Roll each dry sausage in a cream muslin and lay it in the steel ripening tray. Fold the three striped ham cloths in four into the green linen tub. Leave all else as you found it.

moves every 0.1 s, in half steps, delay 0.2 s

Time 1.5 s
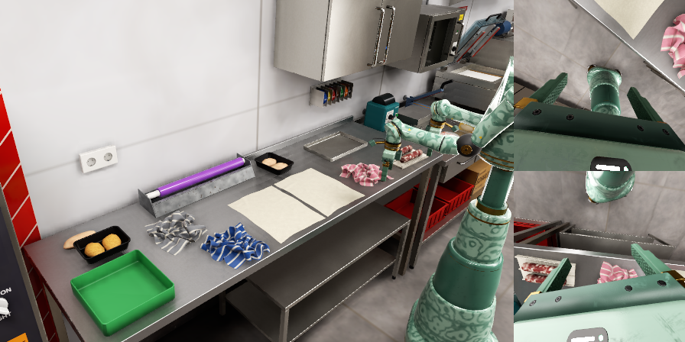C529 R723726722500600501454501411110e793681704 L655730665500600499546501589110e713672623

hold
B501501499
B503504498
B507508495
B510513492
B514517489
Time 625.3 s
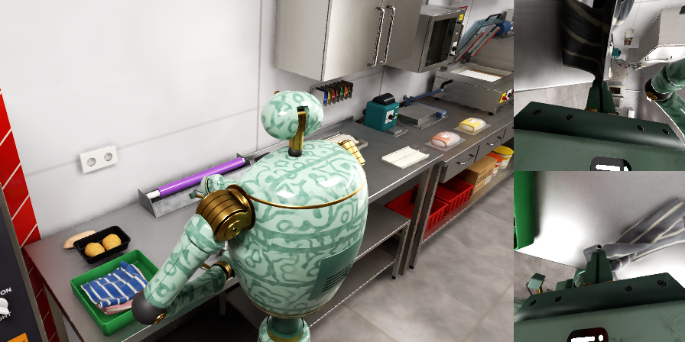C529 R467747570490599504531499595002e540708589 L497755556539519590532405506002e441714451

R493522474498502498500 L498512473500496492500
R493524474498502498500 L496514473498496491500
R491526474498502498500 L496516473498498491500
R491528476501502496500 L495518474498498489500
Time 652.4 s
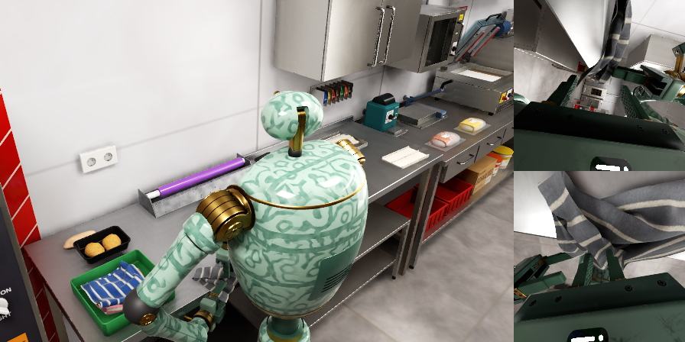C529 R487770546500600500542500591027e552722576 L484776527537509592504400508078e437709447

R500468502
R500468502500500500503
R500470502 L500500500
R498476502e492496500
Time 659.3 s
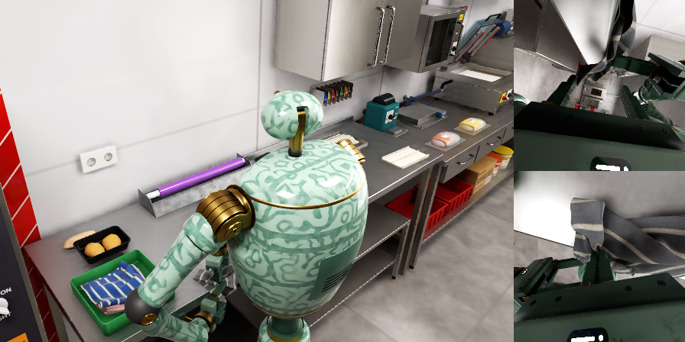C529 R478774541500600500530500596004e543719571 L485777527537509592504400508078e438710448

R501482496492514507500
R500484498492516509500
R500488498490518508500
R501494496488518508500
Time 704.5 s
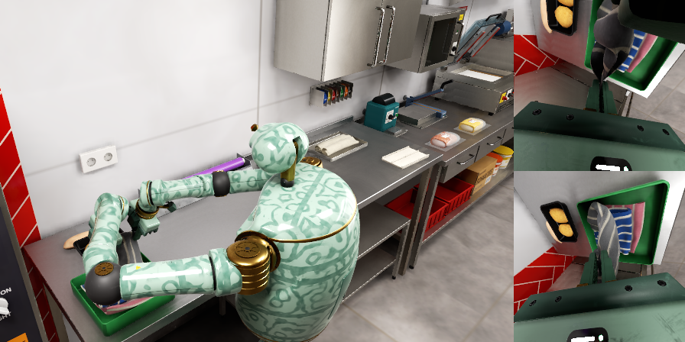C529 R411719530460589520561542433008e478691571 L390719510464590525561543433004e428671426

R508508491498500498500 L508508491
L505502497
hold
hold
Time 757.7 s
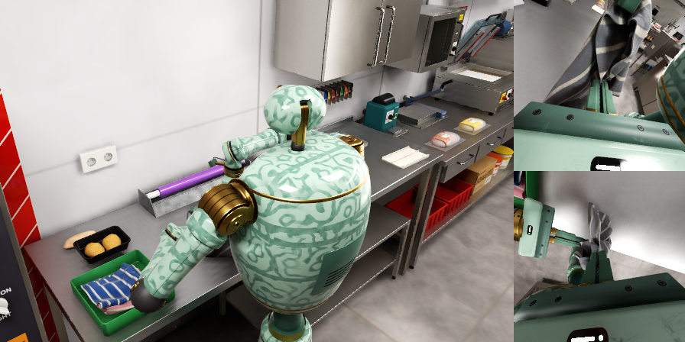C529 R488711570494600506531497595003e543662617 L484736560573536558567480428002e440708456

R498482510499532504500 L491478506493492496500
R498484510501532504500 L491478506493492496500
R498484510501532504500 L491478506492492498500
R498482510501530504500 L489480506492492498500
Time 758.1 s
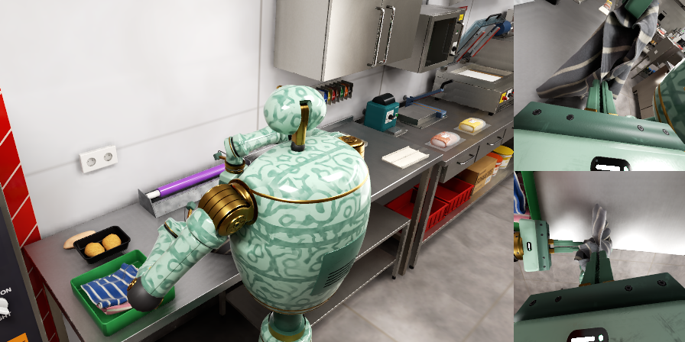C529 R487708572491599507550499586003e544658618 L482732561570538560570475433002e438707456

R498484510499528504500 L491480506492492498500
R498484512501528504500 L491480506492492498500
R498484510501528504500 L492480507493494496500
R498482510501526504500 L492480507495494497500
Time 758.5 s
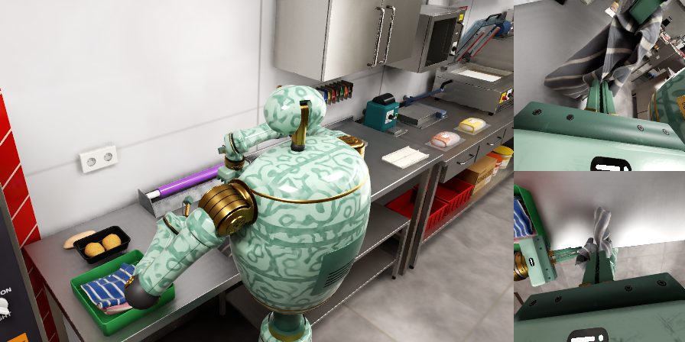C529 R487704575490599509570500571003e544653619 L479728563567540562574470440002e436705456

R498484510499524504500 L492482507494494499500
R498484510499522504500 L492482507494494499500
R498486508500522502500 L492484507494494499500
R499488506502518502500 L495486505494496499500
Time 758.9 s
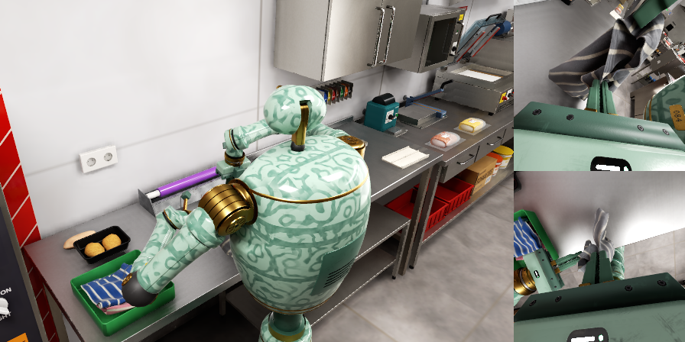C529 R486701577489599511582503557003e545649620 L477724564565542563576466445002e435704457

R499492504502512502500 L497490504
hold
hold
L500500498500498500500
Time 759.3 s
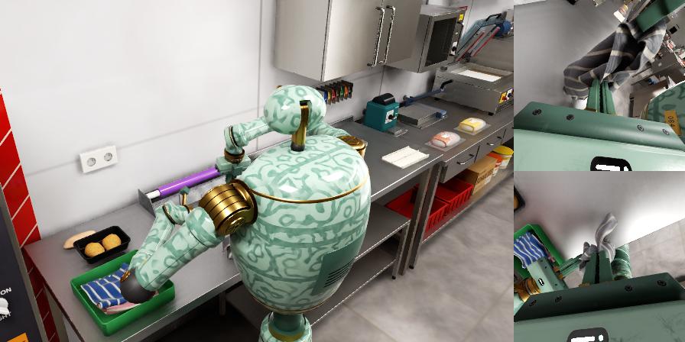C529 R486699578488598513588504547003e545646620 L476721565564544563577464448002e433703459

hold
hold
hold
L500500500
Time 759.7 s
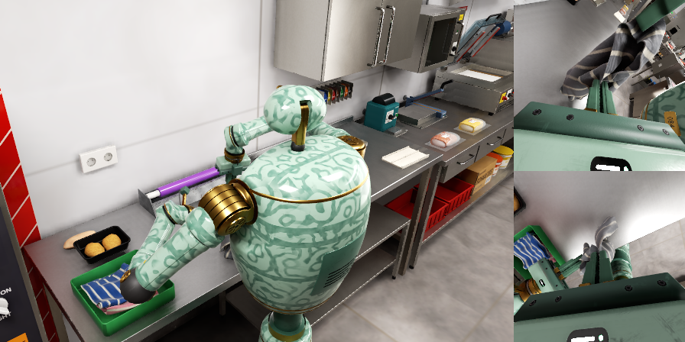C529 R486699578488598513589505546003e545646620 L476721565563544564577463448002e433703458

hold
L500500500
hold
L500500500
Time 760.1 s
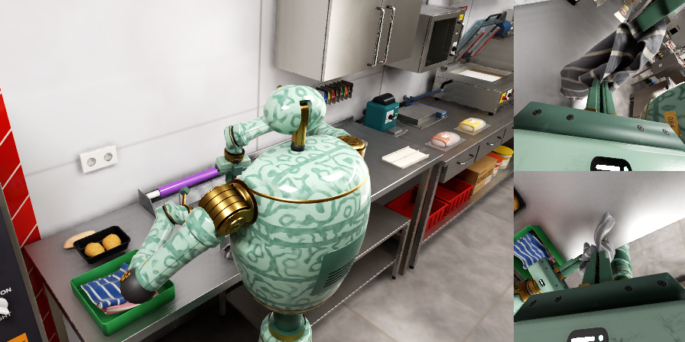C529 R486699578488598513589505546003e545646620 L476721565563544564578463448002e433703458

hold
hold
hold
hold
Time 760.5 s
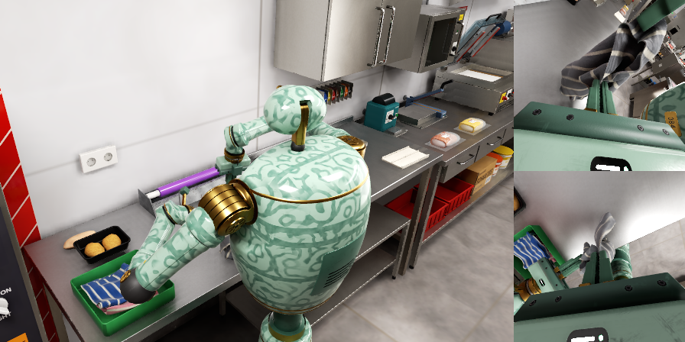C529 R486699578488598513589505546003e545646620 L476721566563544564578463448002e433703459

hold
hold
hold
hold
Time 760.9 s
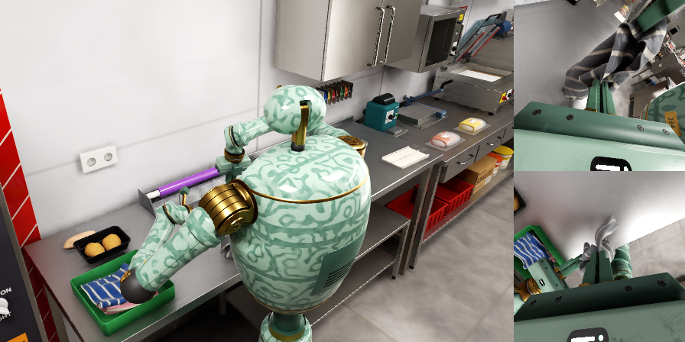C529 R486699578488598513589505546003e545646620 L476721566563544564578463448002e433703459

hold
hold
hold
hold
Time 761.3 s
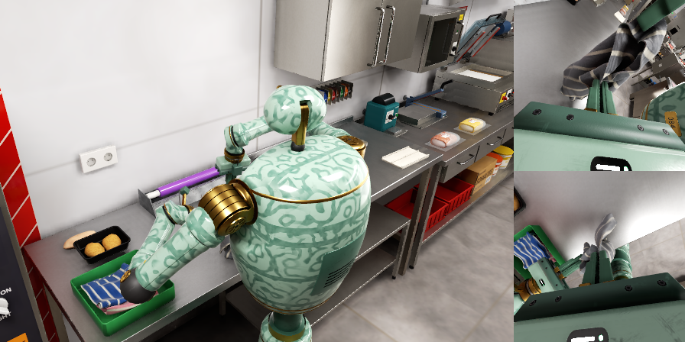C529 R486699578488598513589505546003e545646620 L476721566563544564578463448002e433703459

hold
hold
hold
hold
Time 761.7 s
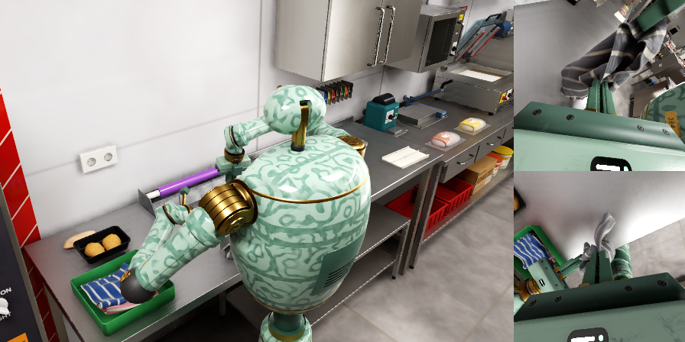C529 R486699578488598513589505546003e545646620 L476721566563544564578463448002e433703459

hold
hold
hold
hold
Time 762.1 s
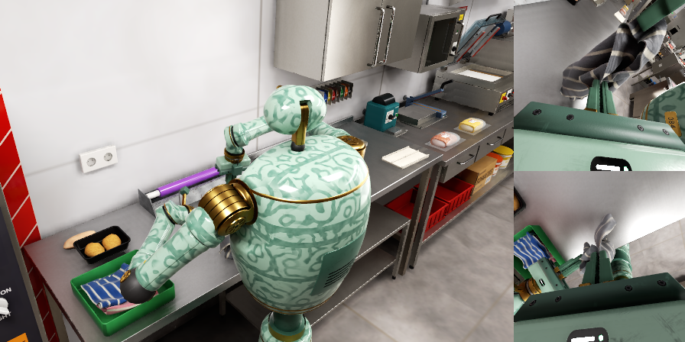C529 R486699578488598513589505546003e545646620 L476721566563544564578463448002e433703459

hold
hold
R499494504500506502500 L496494501501504506500
R496490507501514504500 L489488504501506513500
R496486511503518507500 L486484507502508519500
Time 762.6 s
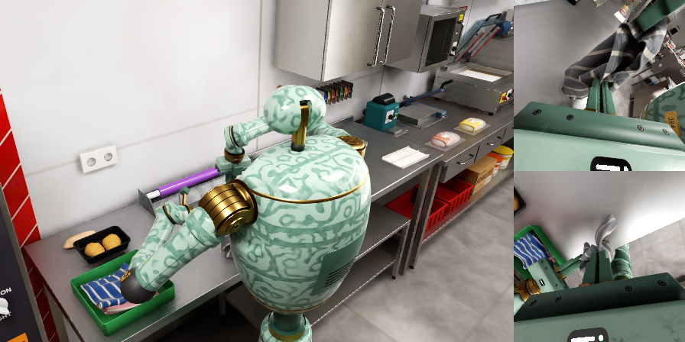C529 R486699578488598513589505546003e545646620 L476721566563544564578463448002e433703459

R496486511502518509500 L486484507502508521500
R496484511500520510500 L486480507503510523500
R494482511500522510500 L487478505503510523500
R494482511502524511500e504490501 L484476507503510525500
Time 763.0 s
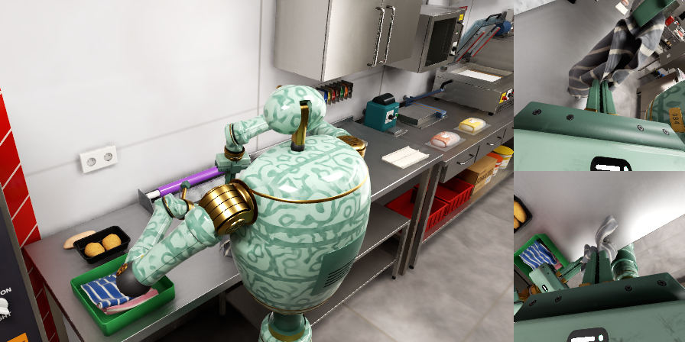C529 R485697580486598515592507537004e546643620 L474719567562549562578472444002e430700462

R493482513502524509500 L482474507505510526500
R493482513502524511500 L484472507505512526500
R495480513502524511500 L484472507502512527500
R495480513504526511500 L484468509504512529500
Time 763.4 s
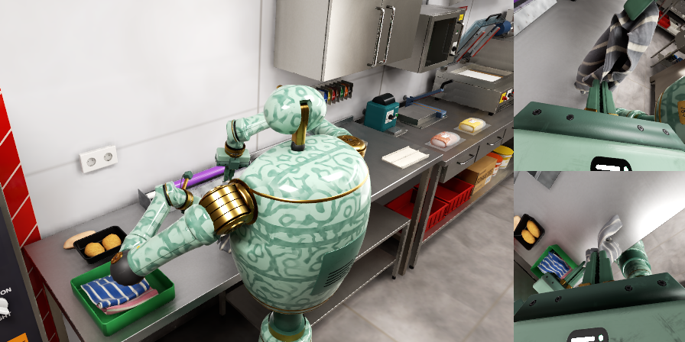C529 R483694582481597518596514522003e547641620 L471714568557558559578487438002e425694467

R495478513504528511500 L484466509504512529500
R493478513501528513500 L484464507504514529500
R493478513501528513500 L482464507504512529500
R493478515503526515500 L482462507502506531500
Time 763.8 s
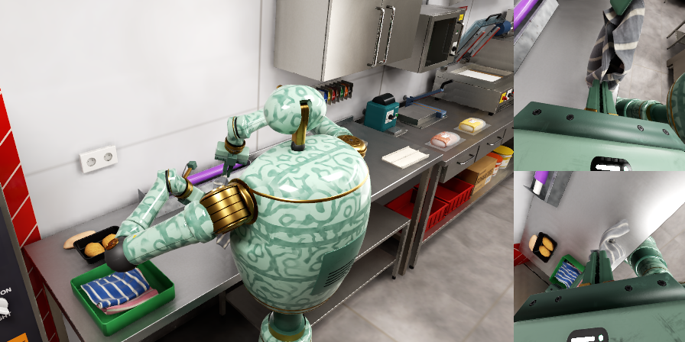C529 R482689585477594524597523503003e548637620 L467707570548568556572506431002e421687472

R493476515504524519500 L482460507497498532500
R493474515504526521500 L480454508497492534500
R493472515504526521500 L480450508497490534500
R493474513502524519500 L480452506497490534500
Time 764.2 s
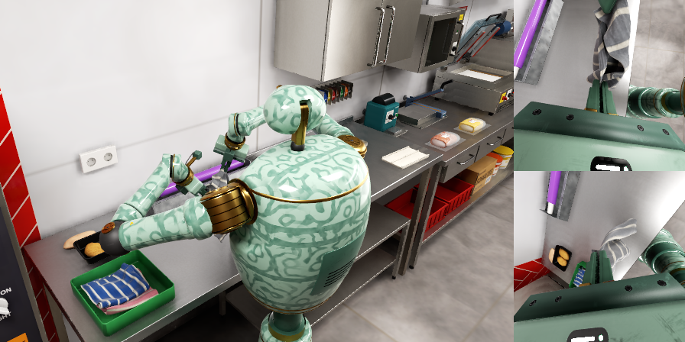C529 R480685588472591530593534485003e549633620 L463700572534577554566521428002e417678478

R493476513502524519500 L483452505495492534500
R495476513504524521500 L485454505495492534500
R498478512504524521500 L485458503497490532500
R498480510502520519500 L487462501498488530500
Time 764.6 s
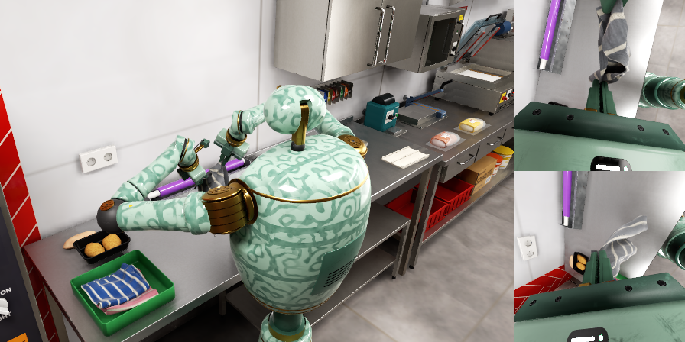C529 R479680591465587536584545471004e551629619 L460691573514583554564534431002e415666487

R497484505501516516500 L490466500498488530500
R497486505499512516500 L492470498500486531500
R497488505499510516500 L492472498500486529500
R499490506499508516500 L494474499501486527500
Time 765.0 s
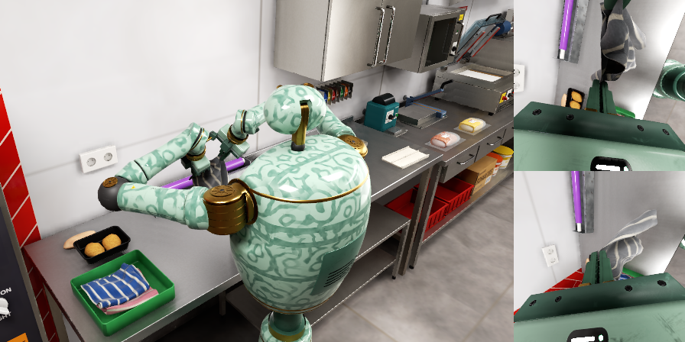C529 R477675593459580543570558459004e552626619 L457682574488584552560548436002e415653494

R499490504499508516500e509508506 L494476499499486524500
R499490504497508514500e507510506 L494478499499486524500
R499492504498508512500 L494480499499488522500e521440525
R499494504499508512500 L496482499499488522500e524436523
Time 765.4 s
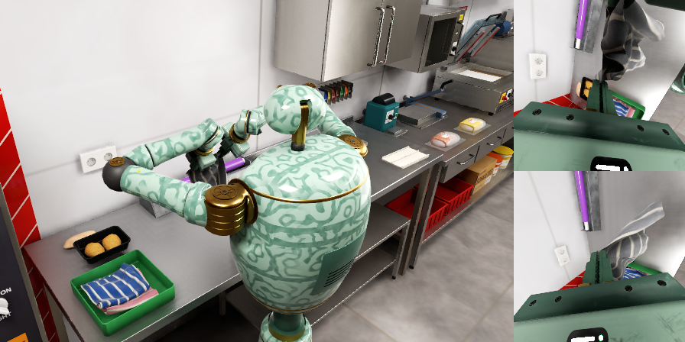C529 R477673594452575545560566454004e554627620 L455676575467580551555560442002e418642501

R500496502499506512500 L496484499500488520500e524444521
R500496502500506510500 L498486500500490518500
R500496502498506510500 L498490498499492516500
L498494498500494510500
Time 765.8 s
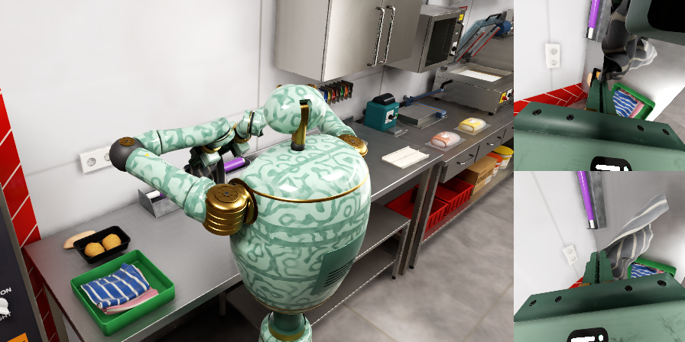C529 R476672594447571546551570450004e555628621 L454673575451573547550568446002e423630506

hold
hold
L500500498498500500500
hold
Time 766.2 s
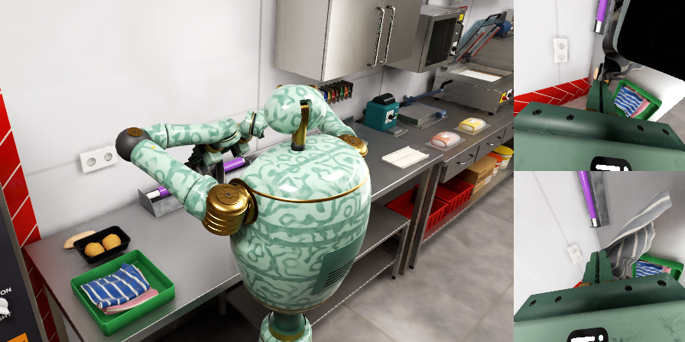C529 R476671595445569546547572448004e555628621 L454671575443569545547572449002e426626509

hold
hold
hold
hold
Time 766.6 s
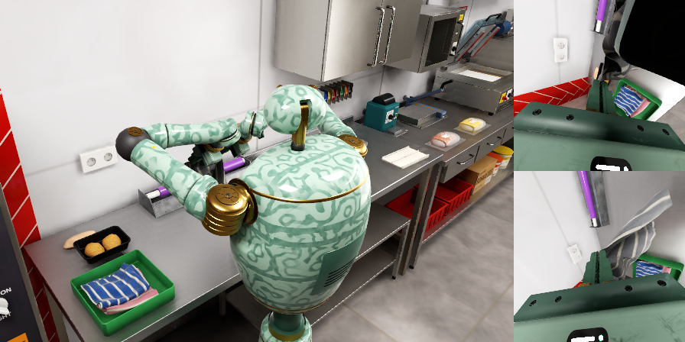C529 R476671594445569546547572448004e555628621 L454671575443569545547572448002e426625509

hold
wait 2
L502496498
R502502500 L502490498498500500500e506484499
L504486501e510478500
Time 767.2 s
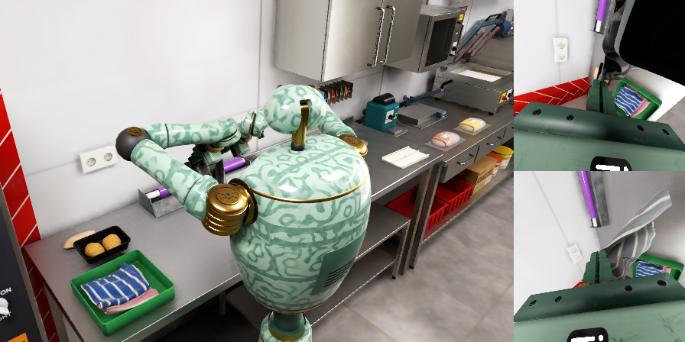C529 R476671594445569546547572448004e555628621 L454671575443569545547572448002e426625509

R502502500498500498500 L506482501496498499500e510476500
R502502500498498498500 L506480501e510478500
R502502500498498498500 L506478501e508482500
R502502500498498498500 L504480501498498500500
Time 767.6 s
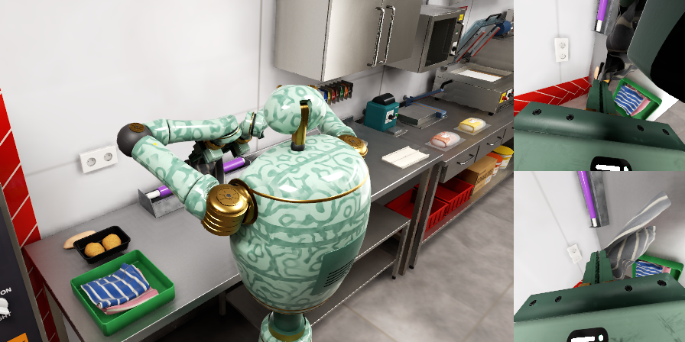C529 R476671594445570546547571448004e556629621 L455668575443570543547571448002e428622509

L504480501496498499500
R502504500498500498500 L504482501
L504484501498500500500
hold
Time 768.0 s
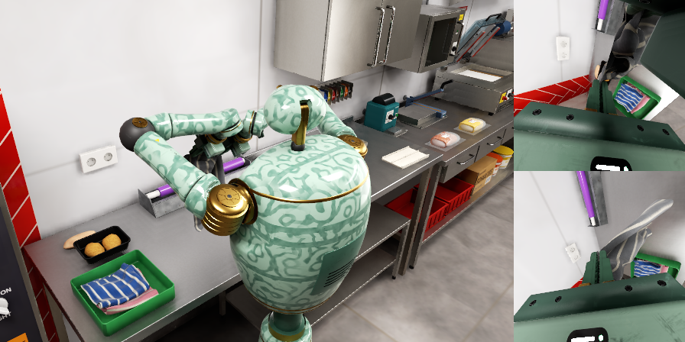C529 R476671594445571544548570448004e556629621 L455664576442570541548570447002e429618509

hold
hold
hold
hold
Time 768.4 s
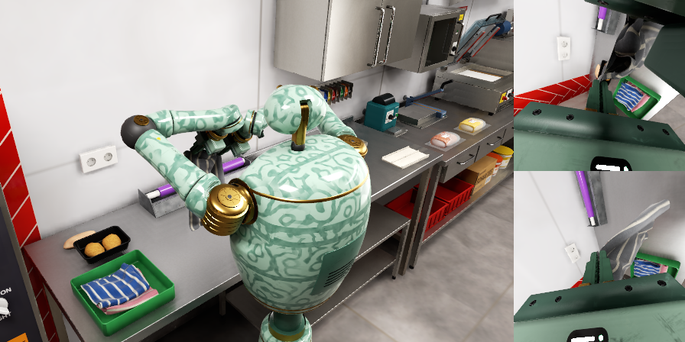C529 R476671594445571544548570447004e556629621 L456662576442571541548570447002e430617509

hold
hold
hold
hold
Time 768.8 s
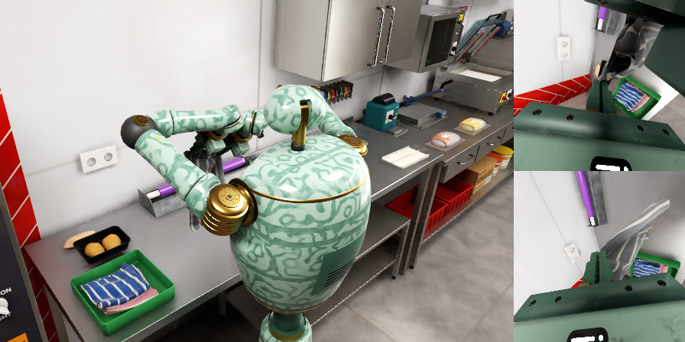C529 R476671594445571544548570447004e556629622 L456662576442571541548570447002e430617509

hold
hold
hold
hold
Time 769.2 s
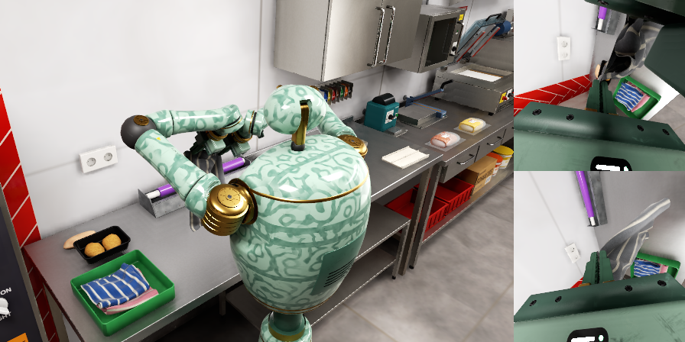C529 R476671594445571544548570447004e556629622 L456662576442571541548570447002e430617509

hold
hold
hold
hold
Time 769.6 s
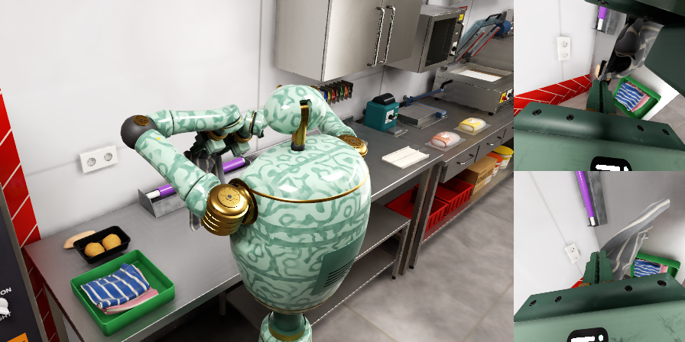C529 R476671594445571544548570447004e556629622 L456662576442571541548570447002e430617509

hold
B500501506
B499503519
R502502500500500498500 B498505536
B497507551
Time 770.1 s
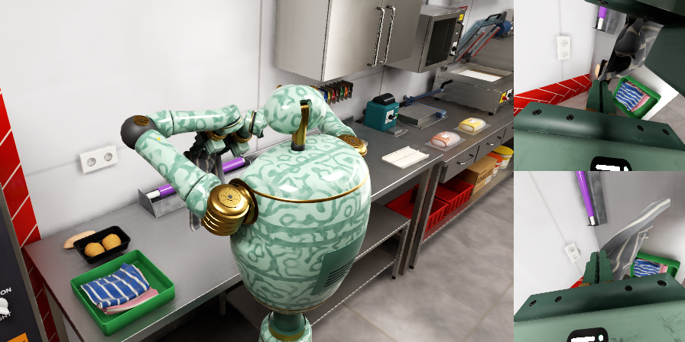C529 R475671594444571543548570448004e556629622 L455662575441571540548570447002e430617509

R499502496500500498500 B496508562
B495509570
B495510573
B495510572
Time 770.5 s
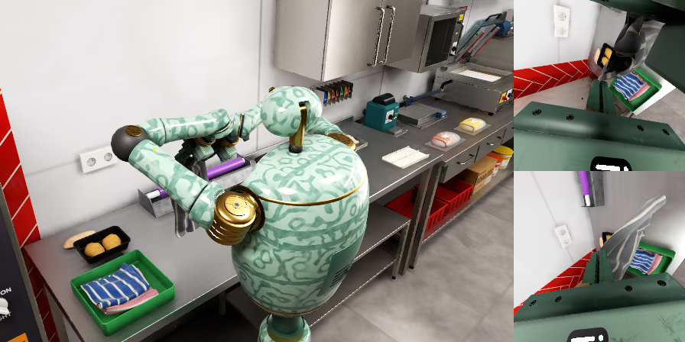C529 R460671580438571534556570456004e539630620 L444662559436571531556570455002e429617492

B496509567
B496508559
B497506546
B498504531
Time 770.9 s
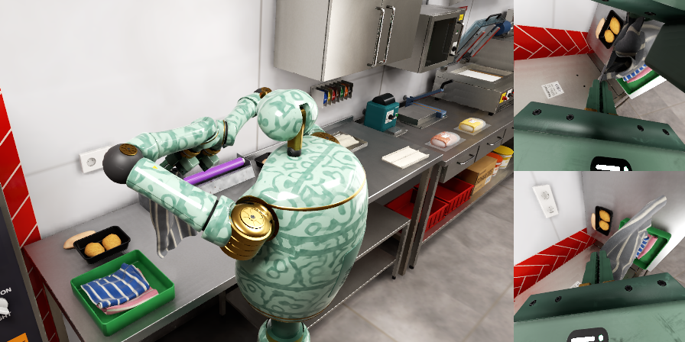C529 R447671561433571522563570466004e514630614 L434662537432571519563570466002e433617466

B500502514
hold
L502500502
hold
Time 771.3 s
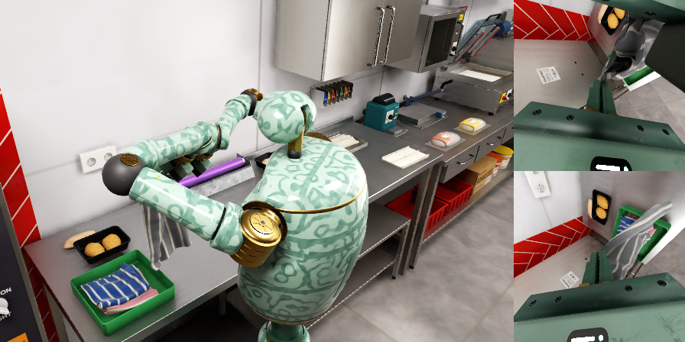C529 R441671550431571516566570473004e502630609 L431662525430570512566570472002e436617454

hold
L503498496500500498500
hold
L500500500
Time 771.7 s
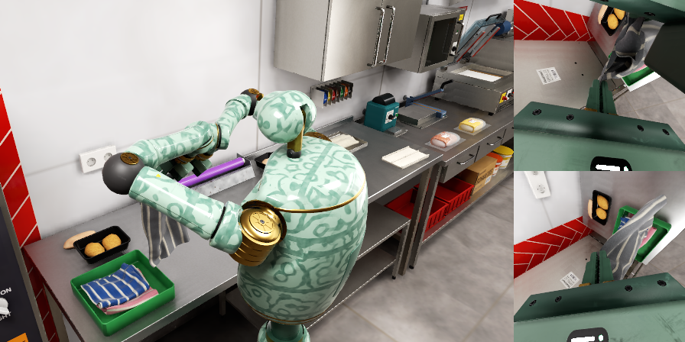C529 R441671550431571516566570472004e503630610 L431662525430570512566570472002e436617454

hold
hold
hold
R500498498500500500500 L502498498500500500500
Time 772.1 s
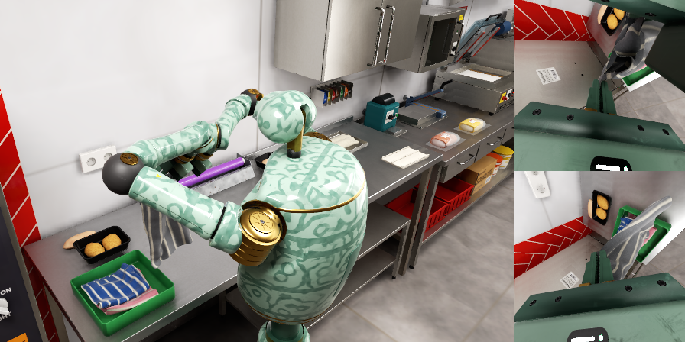C529 R441671550431571516566570472004e503630609 L431662525430571512566570472002e436617454

hold
L500500500
hold
R502502500
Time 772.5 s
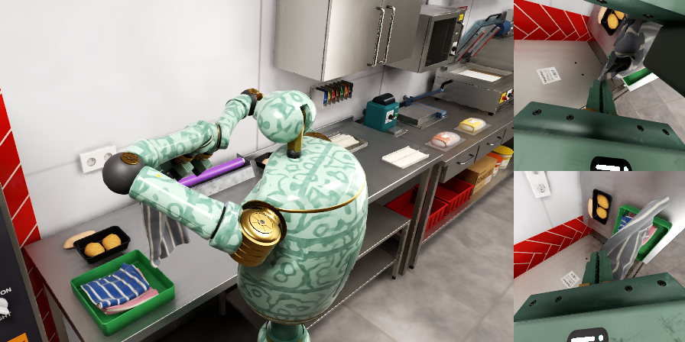C529 R441671550431570515565570472004e503629609 L431662525430571512566570472002e436617454

hold
hold
hold
hold
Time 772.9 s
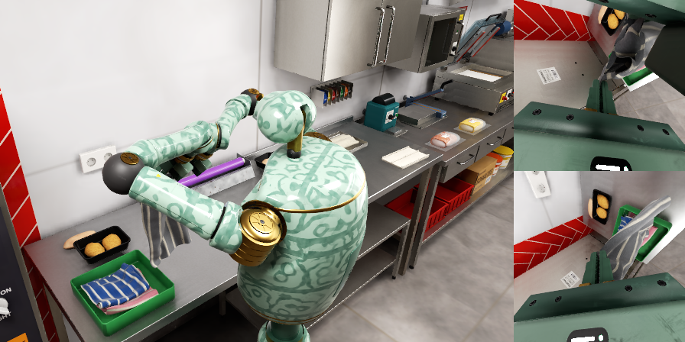C529 R441671550431570515565570472004e503629609 L430662525430570512566570472002e436617454

R492504500502502498500 L490500500500502500500
R480504500502504498500 L475500501500504500500
R469506500500506498500 L465502503500506498500
R465506499500506498500 L460502504500506498500
